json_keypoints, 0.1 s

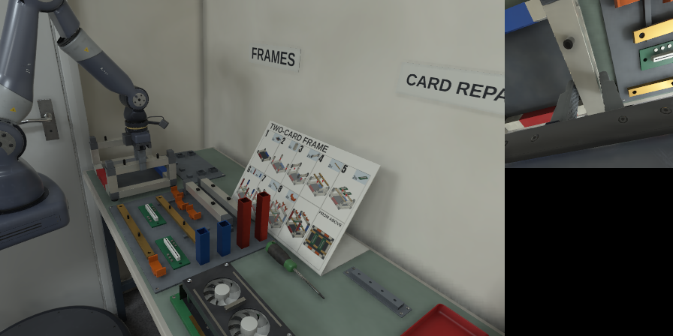R 413 -30 102, 0 0 -100, -20 -98 0, 31. Base. Camera -63 -953 547, 68 61 -41, 68 -73 5
{"arm": {"points": [413.1, -29.6, 221.8, 418.6, -5.0, 101.8, 408.3, -54.6, 101.8]}, "base": [0.0, 0.0, 0.000]}

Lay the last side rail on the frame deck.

{"arm": {"points": [413.4, -29.5, 221.6, 419.4, -1.9, 101.6, 407.9, -57.4, 101.6]}}
